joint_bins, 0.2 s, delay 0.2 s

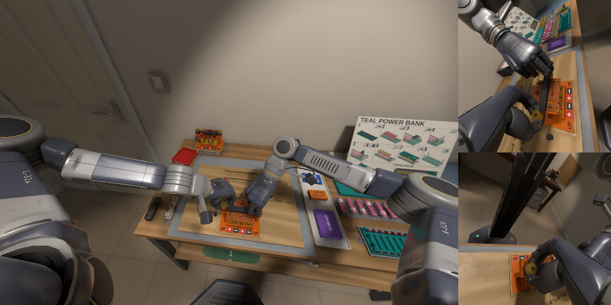R joints 30 80 -92 86 117 -86 -90, 378 -62 948, 0 0 -100, -81 58 0, 16, tips 14 31 124, 24 63 125, 6 62 124, -10 40 59, -21 40 53. L joints 46 100 -113 123 60 -34 40, 377 65 946, 0 1 -100, -60 80 1, 16, tips 15 -33 124, 23 -64 125, 6 -63 125, -10 -40 59, -21 -40 53. Torso joints 599. Base. Camera 117 11 1464, 71 9 -69, 13 -99 0

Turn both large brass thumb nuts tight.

147 129 123 149 115 160 176 6 128 130 128 128 128 128 128 128 128 128 128 128 128 129 127 133 110 142 112 188 108 29 5 127 135 130 129 125 129 128 126 130 127 127 128 128 127 127 127 128 128 128
